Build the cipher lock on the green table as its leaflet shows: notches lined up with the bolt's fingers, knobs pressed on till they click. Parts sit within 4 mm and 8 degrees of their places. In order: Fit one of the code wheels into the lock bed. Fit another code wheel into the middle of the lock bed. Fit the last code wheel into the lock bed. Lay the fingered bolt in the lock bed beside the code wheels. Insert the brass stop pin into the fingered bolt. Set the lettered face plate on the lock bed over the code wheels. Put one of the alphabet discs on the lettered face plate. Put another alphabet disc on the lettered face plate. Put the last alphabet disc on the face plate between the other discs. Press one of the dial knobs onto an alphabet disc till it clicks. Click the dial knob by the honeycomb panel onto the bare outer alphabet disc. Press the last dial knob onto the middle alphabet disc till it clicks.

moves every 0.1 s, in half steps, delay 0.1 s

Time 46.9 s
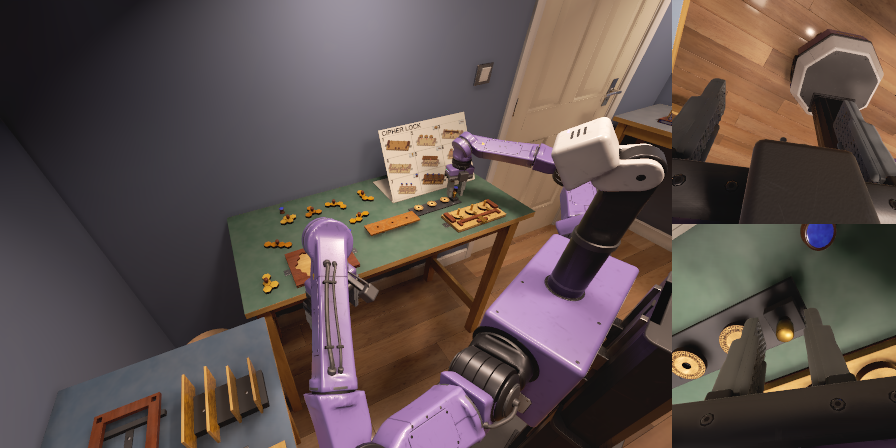C539 R611679512500600500599500510026e676625459 L492642347500600500575500566094e501628274

hold
R500500500
R500498500
R500488500
R502472499
R508444490500498500500e507488493
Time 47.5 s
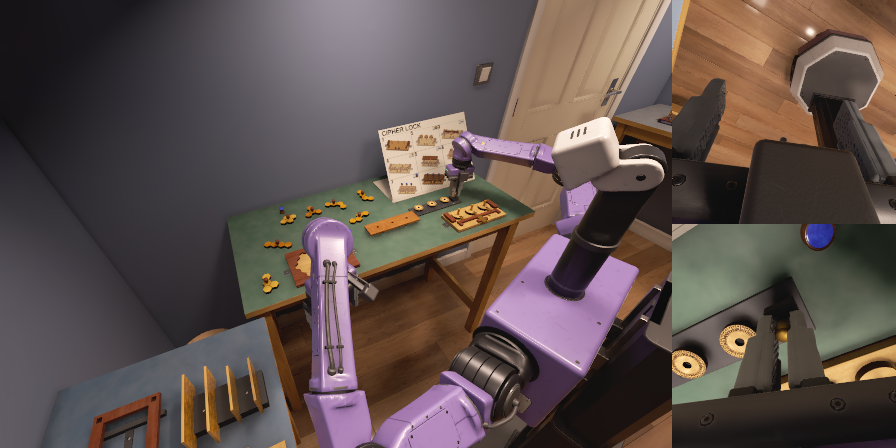C539 R611679512500600500599500510013e676624459 L492642347500600500575500566094e501628274

R517424476500494500500e520484486
R539422447500488500500e549494476
R560438421499482498500
R576462399499476498500
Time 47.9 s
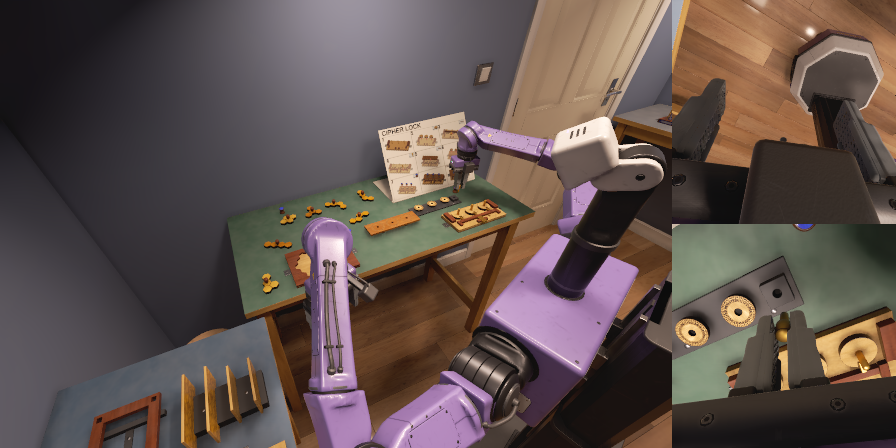C539 R615666506500600501599500515013e684623454 L491642347500600500575500566094e501628274

R582484390497472499500e598574459
R580504390497472499500e584608467
R572518400496478498500
R551540429498486497500
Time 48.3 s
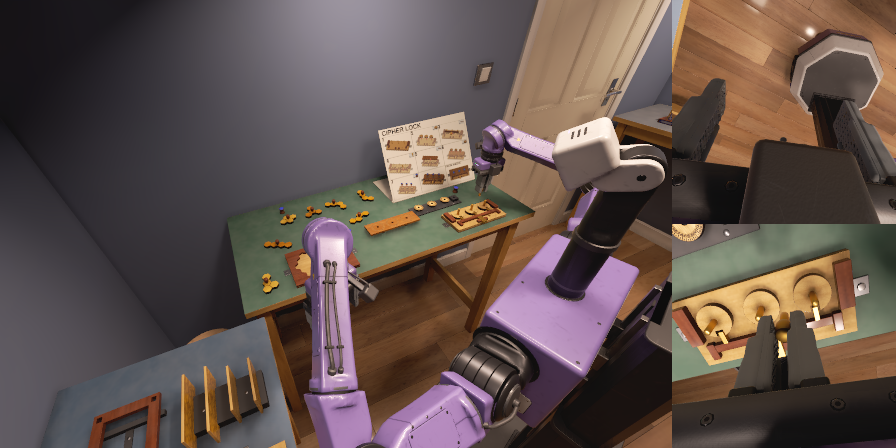C539 R630663487499600501595501531013e700640448 L492641347500600500575500566094e501628274

R528558459
R511560485
R502548496e512524489
R500526500e505510494
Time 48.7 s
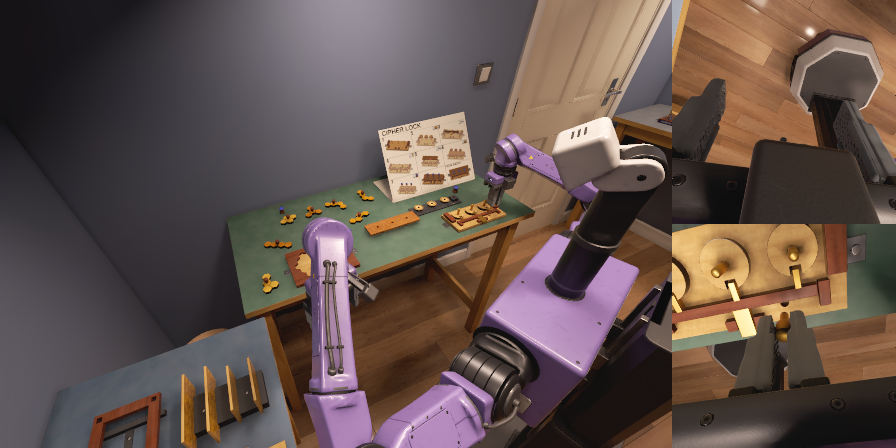C539 R635671480500600500593500535013e703650445 L492642347500600500575500566094e501628274

Re505500497
hold
R500500500
hold
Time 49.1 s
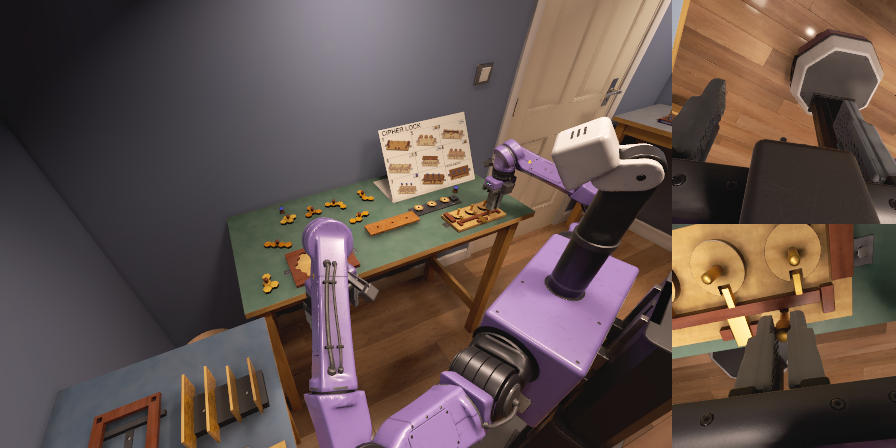C539 R635674480500600500594500535013e704650444 L492642347500600500575500566094e501628274

hold
R500504500
R502506499
R502510499
R500512500
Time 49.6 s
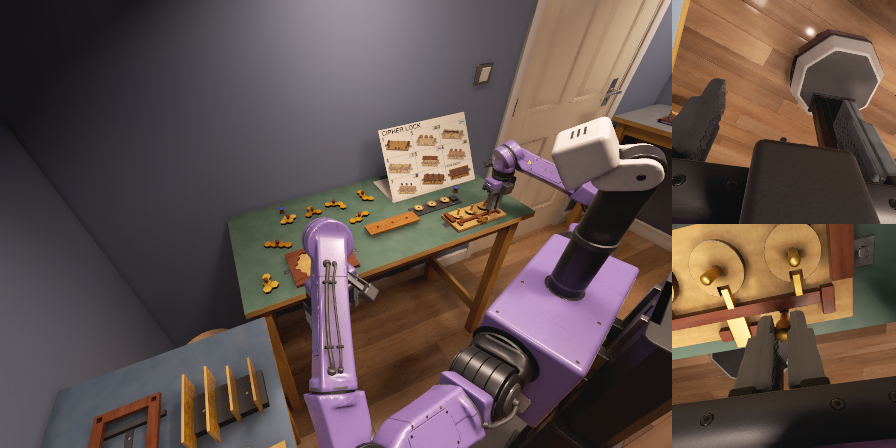C539 R635675480500600500594500535013e704651444 L492642347500600500575500566094e500628274

R500514500
R500512500
R500512500
R500512500
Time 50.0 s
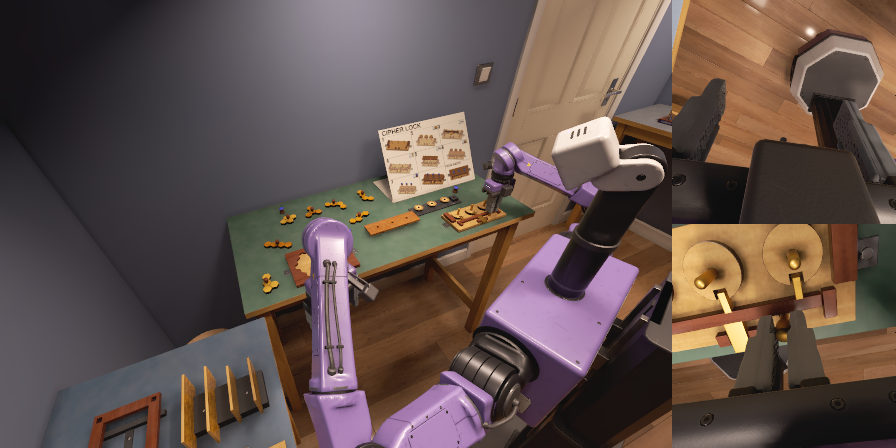C539 R635677480500600500594500535013e705652443 L492642347500600500575500566094e500628274

R500514500
R500512500
hold
hold
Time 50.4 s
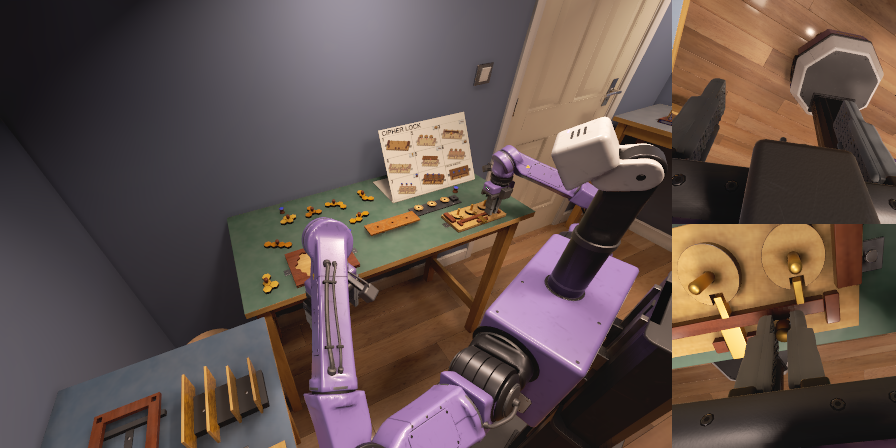C539 R635680480500600500594500535013e705653443 L492642347500600500575500566094e500628274

hold
R500502500500500500540
R500502500500500500540
R500502500500500500540
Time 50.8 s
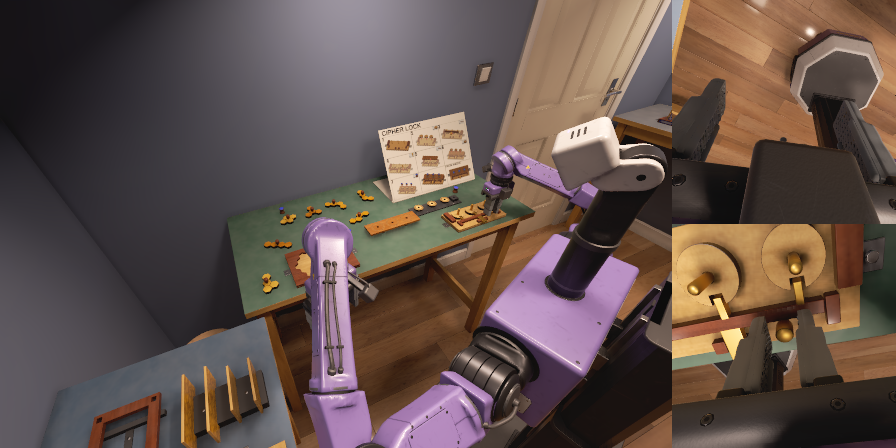C539 R635680480500600500594500535052e705653443 L492642347500600500575500566094e500628274

R500500500500500500513
hold
hold
R500490500
R500476500
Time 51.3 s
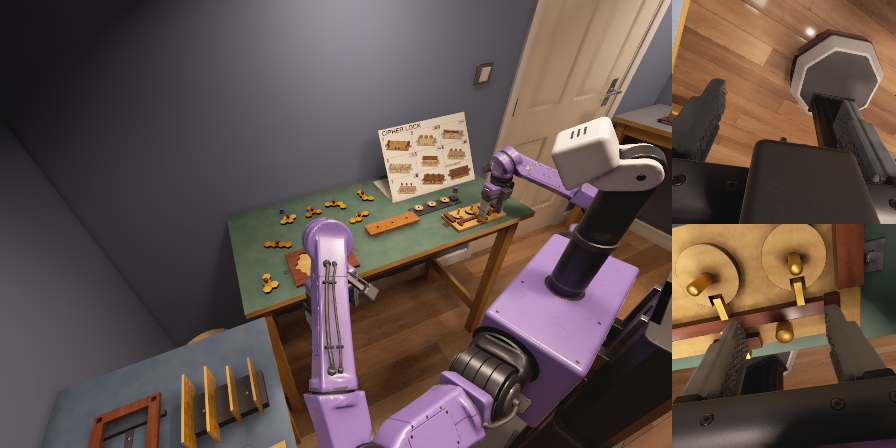C539 R635680480500600500594500535065e705653443 L492642347500600500575500566094e500628274

R482456498500494500500
R452440497500482500500
R412442495500466500500
R377460494500448500500
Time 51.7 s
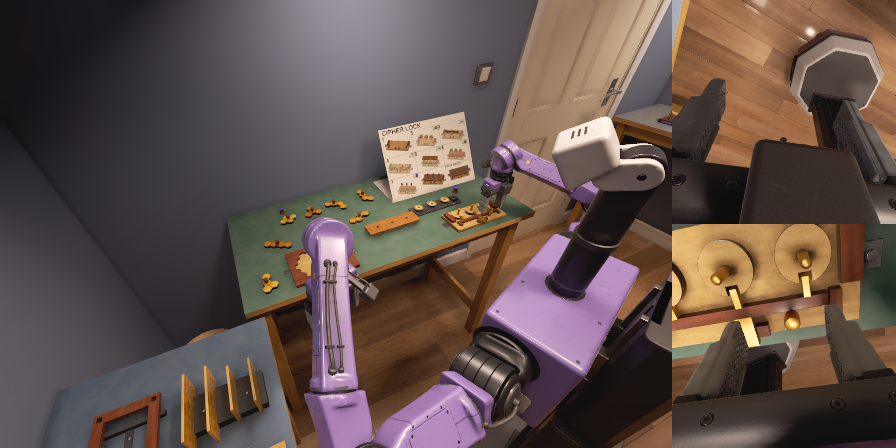C539 R630672479500600500591500542065e700642448 L492641347500600500575500566094e500628274

R352482492500434500500
R341494490498422501500e382402547
R336500491499416503500
R336502491499410503500
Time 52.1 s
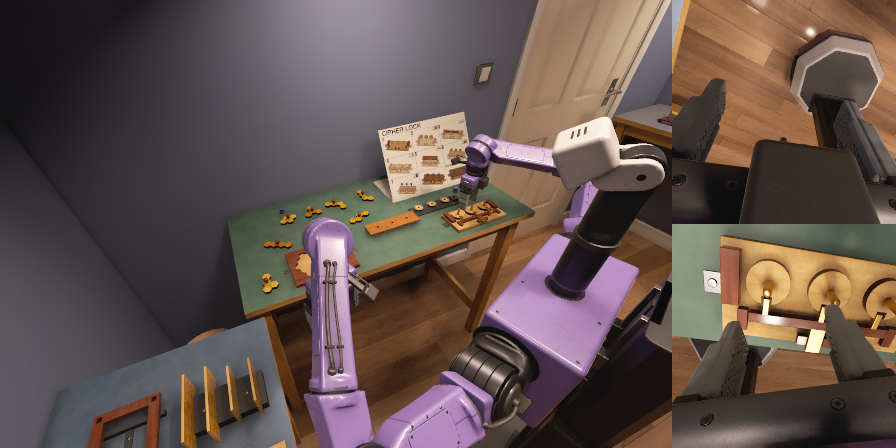C539 R608668478502600500571499571065e686625454 L492642347500600500575500566094e500628274

R336502491499408503500
R336502491499408503500
R338502490499412503500
R341504490499416503500
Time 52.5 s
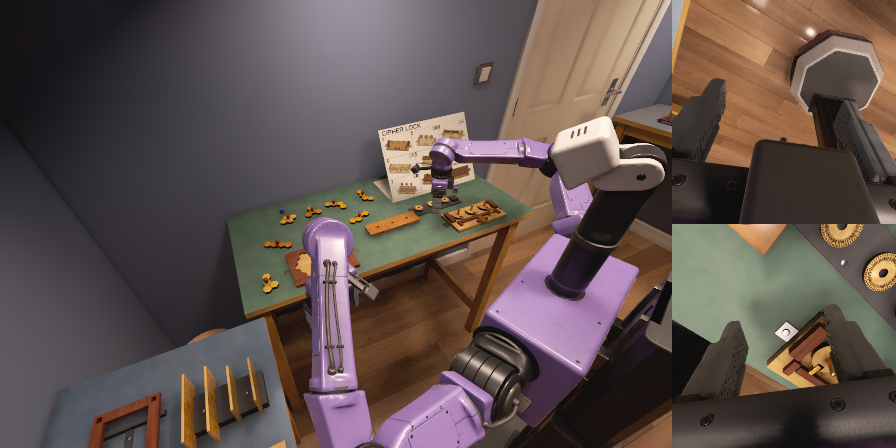C539 R574668477501600500515500599065e652614459 L492642347500600500575500566094e500628274

R352514492499426503500
R367528494499440503500
R400538496501456502500
R440542497501474502500
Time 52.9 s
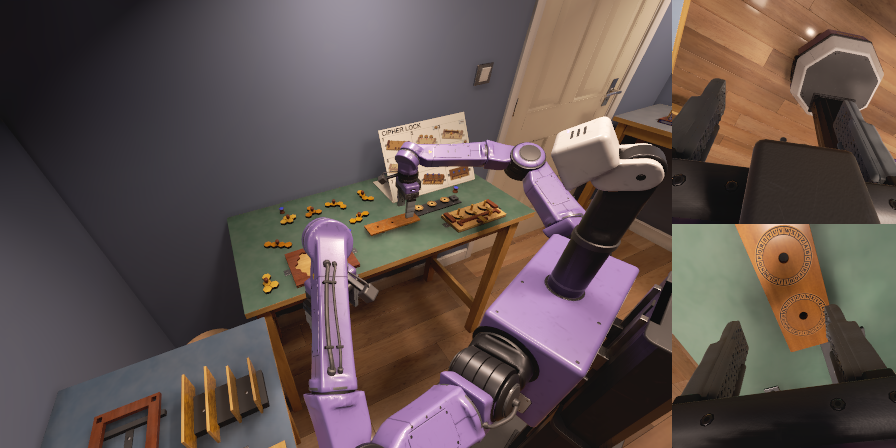C539 R548671475501600499471501596065e627616455 L491642347500600500575500566094e500628274

R474534501502486503500
R492520503
hold
hold
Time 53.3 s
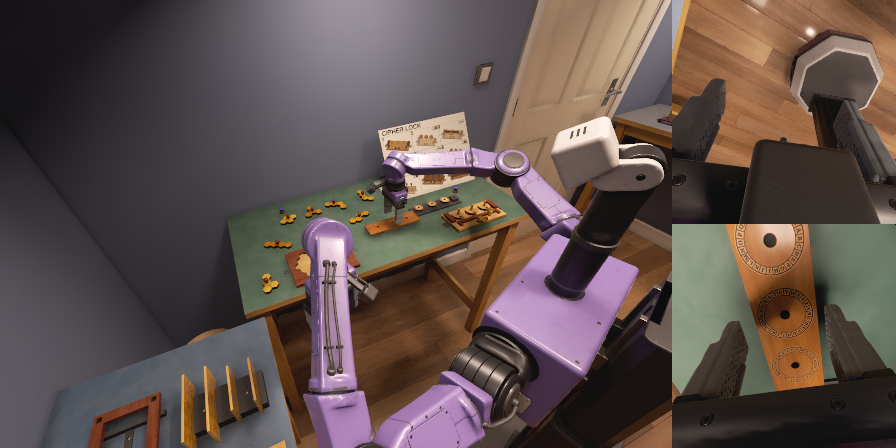C539 R543676475500600500463500593065e624619455 L492642347500600500575500566094e500628274

hold
R500514500500500500509
R501528502
R501538502
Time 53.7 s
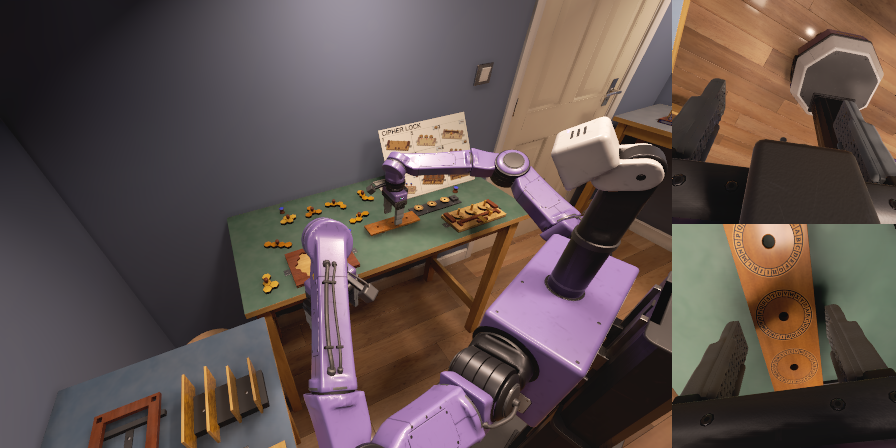C539 R543677475500600500463500593074e624619455 L491642347500600500575500566094e500628274

R500536500
R499524498
hold
hold
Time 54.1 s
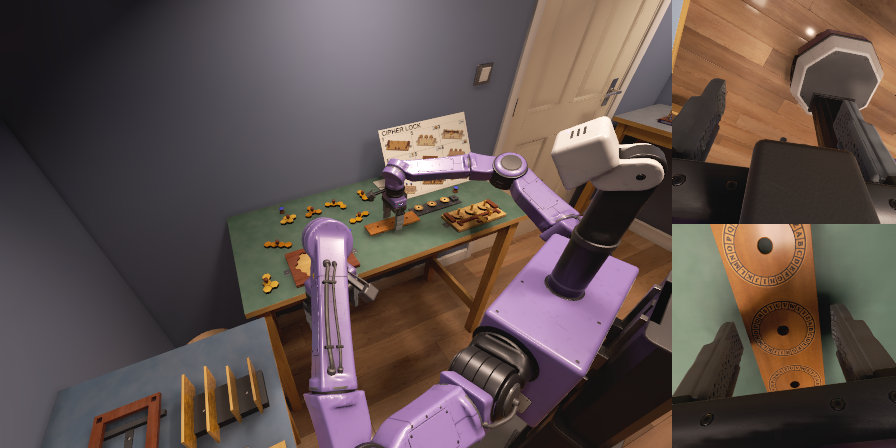C539 R543684475500600500463500593074e624622457 L491642347500600500575500566094e500628274

hold
R501500502500502500460
R501500502500502500460
R500500500500500500460
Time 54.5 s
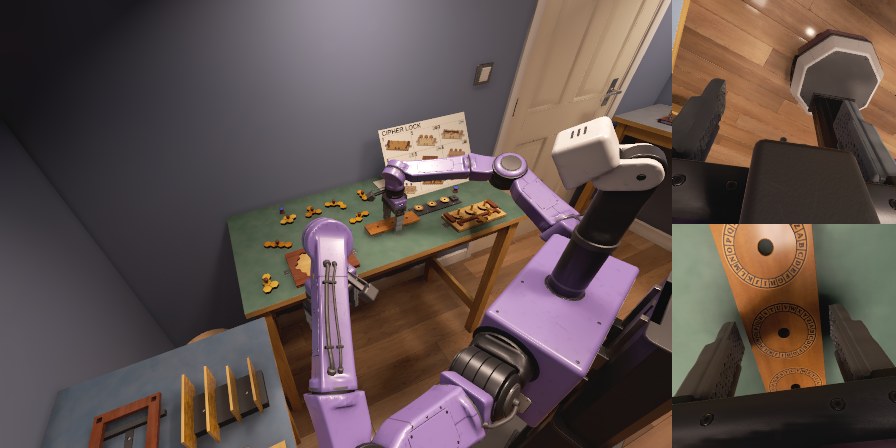C539 R543684475500600500463500593057e624622457 L492642347500600500575500566094e500628274

R502500499500500500490
R502496499500500500490
R502484499500500500490
R506466501
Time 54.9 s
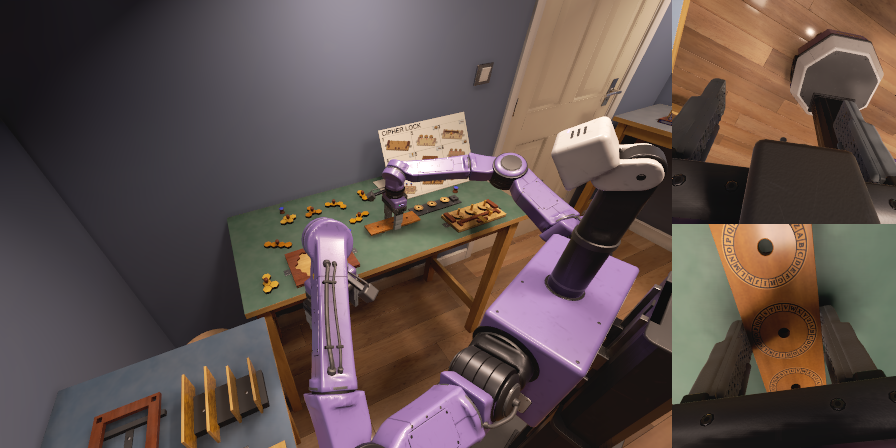C539 R543683475500600500463500593057e625622456 L491642347500600500575500566094e500628274

R525438505
R554420509
R595428515
R627452520
